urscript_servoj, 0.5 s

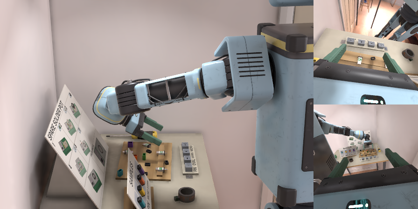R joints 7 14 13 143 -85 85 -38, 278 -126 351, 20 97 -10, 98 -19 7, 110. L joints 59 59 -77 54 141 -91 58, 391 400 100, -19 -85 -49, -98 22 0, 110. Torso joints 520. Base. Camera -1276 701 955, 90 -16 -40, -17 -99 1
servoj([0.1304, 0.2374, 0.2235, 2.4928, -1.4754, 1.4844, -0.6583]) # right
rq_move(0) # right
servoj([1.0280, 1.0243, -1.3399, 0.9509, 2.4666, -1.5874, 1.0156]) # left
rq_move(0) # left
set_torso([0.520])
set_base([0.000, 0.000, 0.0000])

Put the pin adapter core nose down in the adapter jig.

servoj([0.1314, 0.2376, 0.2236, 2.4939, -1.4751, 1.4842, -0.6572]) # right
servoj([1.0370, 1.0280, -1.3580, 0.9449, 2.4703, -1.5851, 1.0021]) # left
set_base([0.000, 0.000, 0.0002])
